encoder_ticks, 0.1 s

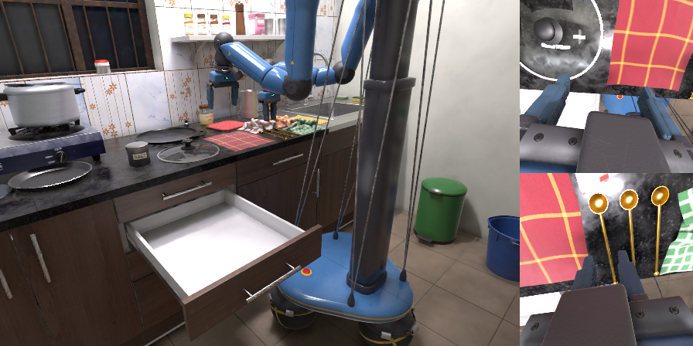R joints -34 11 91 0 -101 36, 429 20 887, 0 0 -100, -3 -100 0, 32. L joints 17 -5 128 6 -111 -22, 406 295 993, 22 -3 -98, -13 -99 0, 94. Torso joints 770. Base. Camera -615 994 1182, 70 -61 -37, -66 -75 -4
1659,2168,3080,2046,895,2457,32,2244,1988,3504,2111,784,1799,94,770,0,0,2048

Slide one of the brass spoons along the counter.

1659,2165,3072,2047,906,2458,32,2244,1988,3504,2111,784,1800,94,770,0,0,2048
